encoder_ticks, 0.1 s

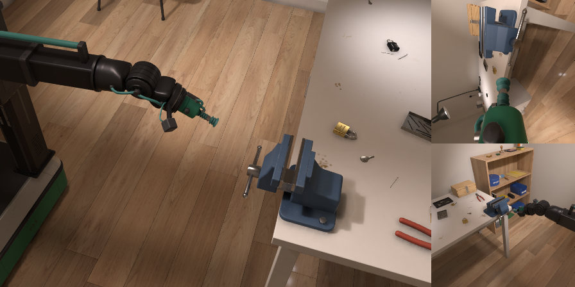R joints -94 93 139 130 3 -31 -114, -20 916 889, -9 88 -47, 39 -40 -83, 40. Torso joints 446. Camera 685 1073 1626, -65 -14 -75, -28 96 6
978,3101,139,130,2080,1699,754,40,446

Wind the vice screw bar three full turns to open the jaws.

done
